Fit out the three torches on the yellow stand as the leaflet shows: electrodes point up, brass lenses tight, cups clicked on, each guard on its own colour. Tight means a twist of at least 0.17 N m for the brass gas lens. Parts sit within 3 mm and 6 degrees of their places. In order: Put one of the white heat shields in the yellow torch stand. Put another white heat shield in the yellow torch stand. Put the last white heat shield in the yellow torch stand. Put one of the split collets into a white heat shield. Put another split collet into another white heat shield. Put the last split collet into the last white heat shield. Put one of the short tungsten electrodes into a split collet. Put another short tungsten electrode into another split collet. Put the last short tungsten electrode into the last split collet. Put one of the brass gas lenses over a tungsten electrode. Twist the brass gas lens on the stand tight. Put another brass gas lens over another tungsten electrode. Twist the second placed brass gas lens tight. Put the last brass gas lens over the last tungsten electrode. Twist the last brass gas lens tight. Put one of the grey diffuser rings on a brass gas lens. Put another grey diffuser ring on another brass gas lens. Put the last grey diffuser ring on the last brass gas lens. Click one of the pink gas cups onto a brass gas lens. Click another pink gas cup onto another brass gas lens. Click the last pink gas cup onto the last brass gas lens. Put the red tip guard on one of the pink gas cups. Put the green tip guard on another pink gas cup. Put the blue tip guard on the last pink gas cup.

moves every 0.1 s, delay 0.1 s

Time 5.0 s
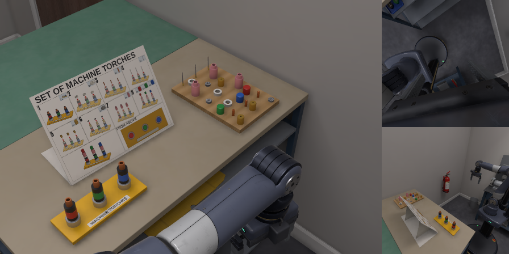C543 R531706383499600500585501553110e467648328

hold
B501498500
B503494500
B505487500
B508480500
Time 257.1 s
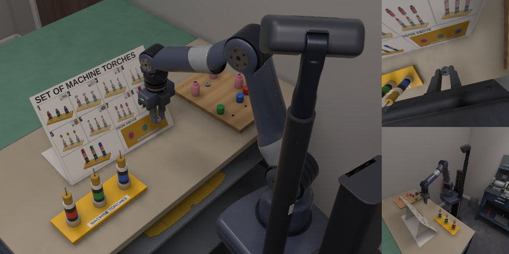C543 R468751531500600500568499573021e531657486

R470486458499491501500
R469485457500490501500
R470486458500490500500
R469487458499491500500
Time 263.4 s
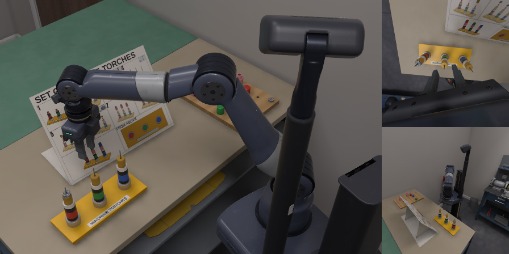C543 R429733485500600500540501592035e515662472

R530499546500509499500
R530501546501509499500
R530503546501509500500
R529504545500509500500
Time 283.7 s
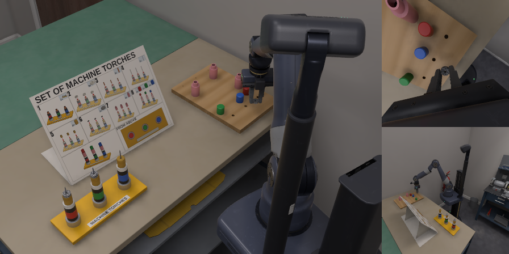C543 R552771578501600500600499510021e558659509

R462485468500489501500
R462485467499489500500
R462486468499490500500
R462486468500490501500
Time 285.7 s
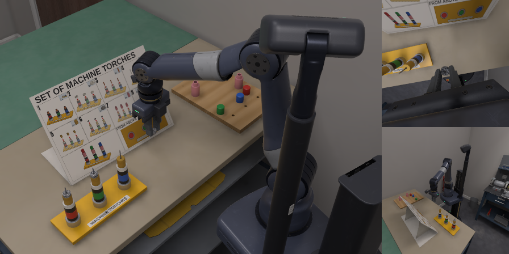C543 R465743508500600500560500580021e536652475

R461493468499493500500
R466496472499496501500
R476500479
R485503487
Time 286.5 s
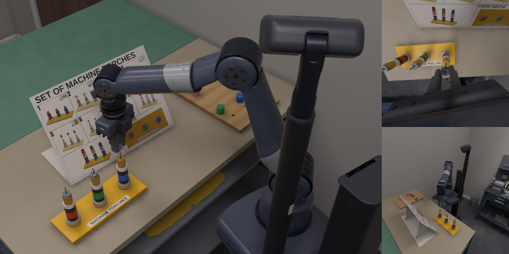C543 R446742493500600500552500586021e525657473

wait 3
R501500500
R502501500
R502503501
R502504501
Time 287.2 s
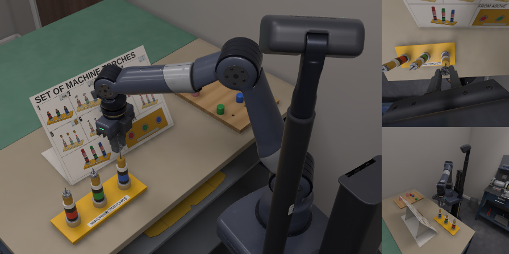C543 R446742493500600500552500586021e525657473

R501504501
R501504500
R501504500
R502504500
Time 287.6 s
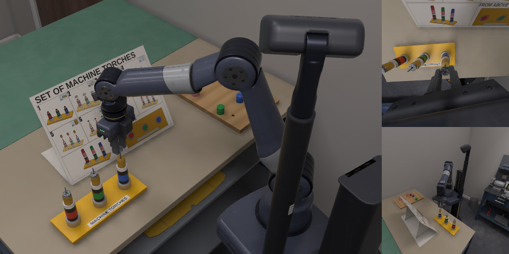C543 R446744493500600500552500585021e524657473

R502504500
R501505500
R501505500
R501505500
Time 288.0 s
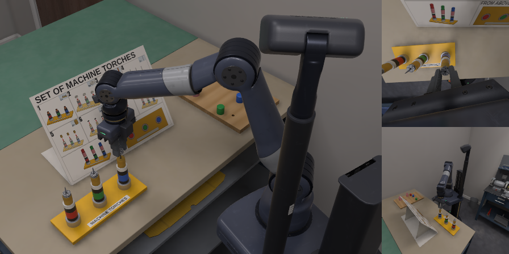C543 R446747493500600500552500586021e523658474

R502505501
R502505501
R501504500
R501504500
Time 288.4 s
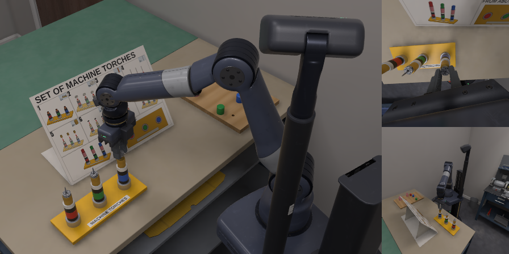C543 R446749493500600500552500585021e522658474

R501505500
R501505500
R501505500
R502504500
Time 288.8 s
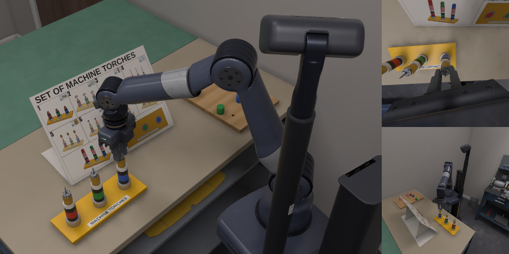C543 R446752493500600500552500586021e522658474

R502502500
hold
hold
R502502500500500500511
hold
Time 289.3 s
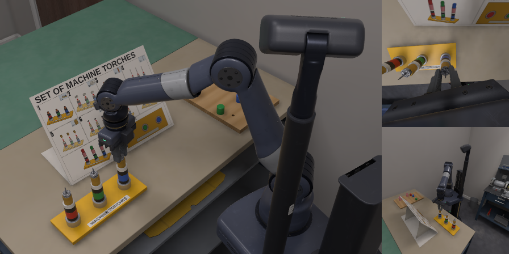C543 R446752493499600500552500586021e522658474

hold
hold
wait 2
R501496501500500500512
R501488501
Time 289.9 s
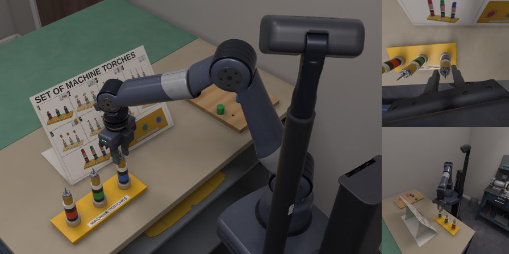C543 R446753493500600500552500586032e522658474

R502479503
R506471509
R511469520500501500500
R518475534500505500500
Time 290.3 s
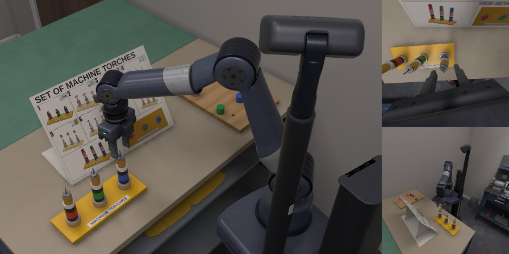C543 R447743496499600500552500585044e526656474

R523485544500508500500
R525495548500508499500
R525501549500508499500
R525504549500509500500
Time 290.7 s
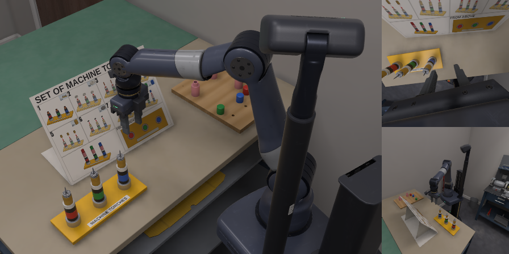C543 R457738515500600500561500579044e531655480

R525506549501509500500
R525508548501508500500
R525509548501508500500
R525510548500509500500
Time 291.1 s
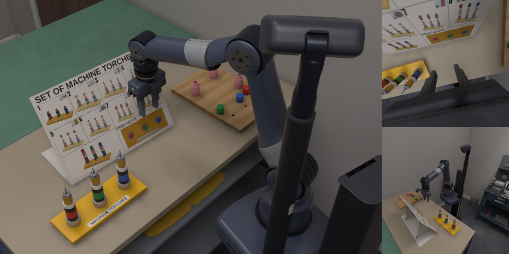C543 R468741537500600500571500571044e533656488

R524511547500509500500
R524513548501509500500
R524513547501508500500
R524514547501508500500
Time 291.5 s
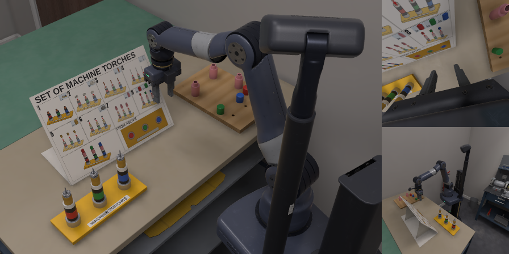C543 R479746557500600500580501560044e533660499

R524515547501508500500
R524515547500508500500
R524516547500508500500
R524517546501508500500
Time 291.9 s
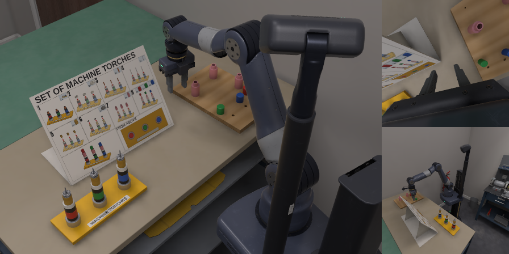C543 R489753578499600499586501550044e533668512

R524518546501508500500
R523518545501507500500
R520518540501504500500
R515516529500502500500
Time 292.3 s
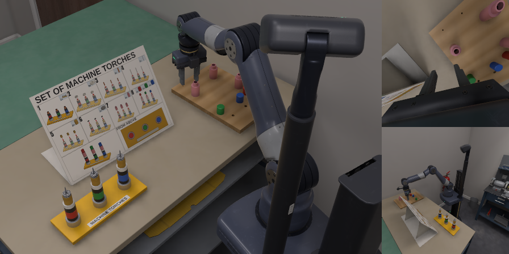C543 R500763600499600500591501540044e535679526

R509511516
R504505506501500500500
R502502501
hold
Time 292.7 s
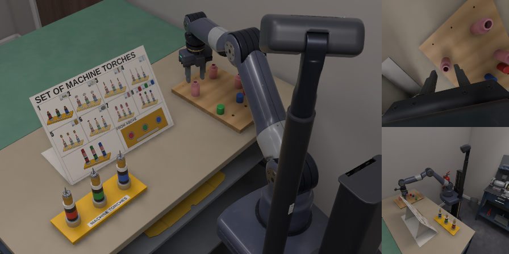C543 R503766605499600500592501540044e535683530

hold
hold
R500500499
R501505499
R502511499
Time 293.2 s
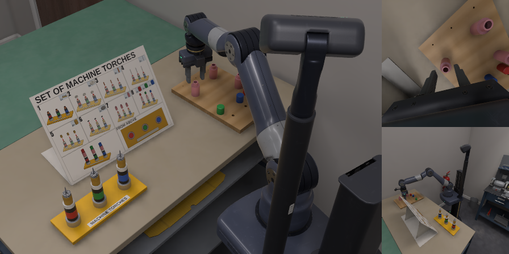C543 R503767605500600500592500540044e535683530

R502516499
R501518499
R501516498
R501512499
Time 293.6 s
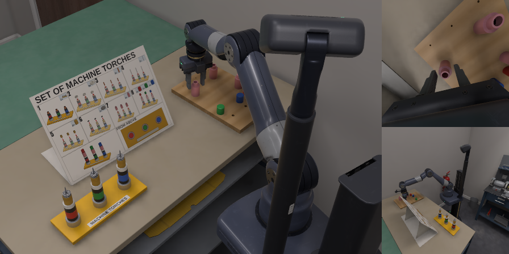C543 R503775604500600500592500540044e535685531

R501508499
R500505500
R500502499
hold
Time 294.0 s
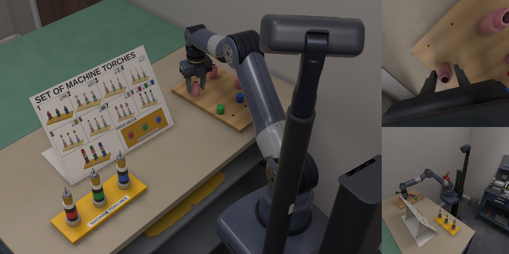C543 R503778604500600500592500540044e534686532

hold
R501499500500500500460
R501499500500500500460
R501499499500500500460
hold
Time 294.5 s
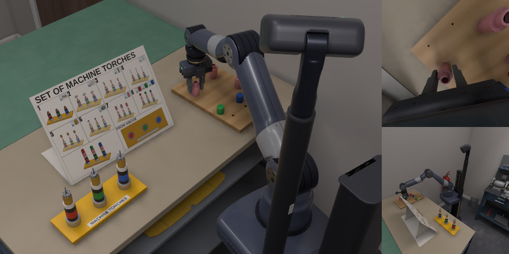C543 R503778604500600500592500540031e534686532

hold
R500492498
R498483496
R493473487500499500500
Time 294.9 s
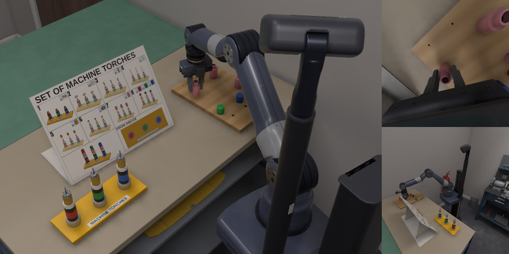C543 R503774604500600500592500540031e534684531

R486468475500498500500
R480467465500496500500
R477471460500493500500
R477477459500492500500
